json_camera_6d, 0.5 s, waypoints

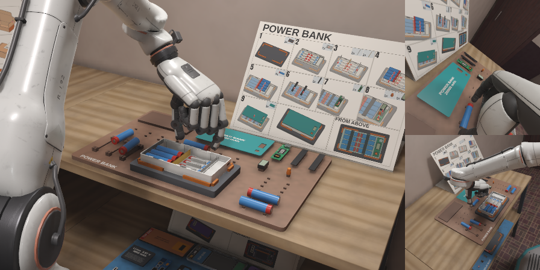R -12 5 1122, -4 90 43, 87 24 -42, 46, tips 21 20 177, 21 113 178, 9 62 105, -14 57 94, -30 55 84. Camera 527, 4 -90 -43
{"arm": {"position": [-0.012, 0.005, 1.122], "rotation": [0.487, -0.354, 0.799, 0.873, 0.243, -0.424], "gripper": 0.046, "thumb": [0.021, 0.020, 0.177], "index": [0.021, 0.113, 0.178], "middle": [0.009, 0.062, 0.105], "ring": [-0.014, 0.057, 0.094], "little": [-0.030, 0.055, 0.084]}}

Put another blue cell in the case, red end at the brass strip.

{"arm": {"position": [-0.013, 0.014, 1.126], "rotation": [0.485, -0.354, 0.800, 0.873, 0.243, -0.422], "gripper": 0.046, "thumb": [0.021, 0.021, 0.177], "index": [0.021, 0.113, 0.178], "middle": [0.009, 0.062, 0.105], "ring": [-0.014, 0.057, 0.093], "little": [-0.030, 0.055, 0.084]}}
